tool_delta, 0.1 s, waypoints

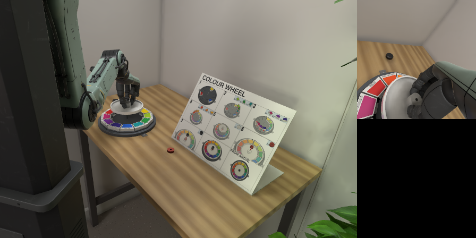R -203 515 1092, 0 100 1, 32 -1 95, 21, tips 20 35 148, 32 74 149, 7 75 149, -14 52 67. Base. Camera 615, 2 47 88, 100 -5 0

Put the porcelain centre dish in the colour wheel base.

R501500511500500501486t502523492i498488496m500489495r500500500 B500500500
